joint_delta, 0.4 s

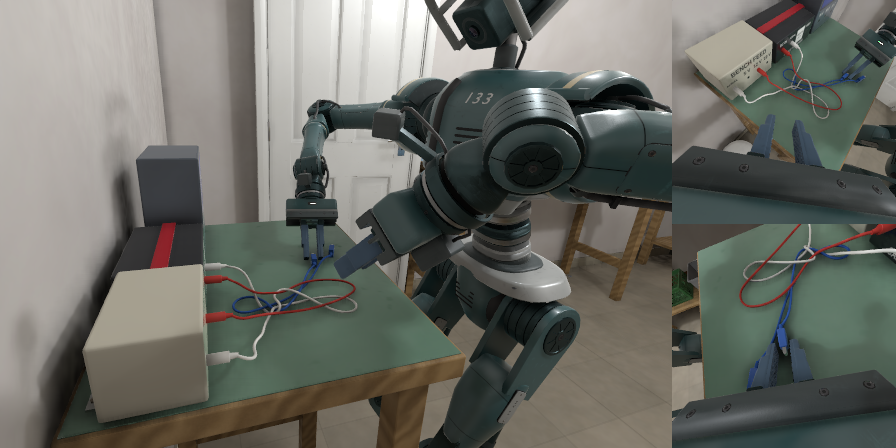R joints 84 59 -111 126 -94 27 -20, 360 -82 918, 13 70 -71, 98 -17 0, 18. L joints 99 89 -96 123 -65 53 -34, 409 260 1063, 35 -61 -71, -87 -48 -2, 26. Torso joints 417. Base. Camera 559 600 1238, -32 -89 -33, -95 32 5

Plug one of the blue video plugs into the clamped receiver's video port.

R501501501501501501501482 B500500500
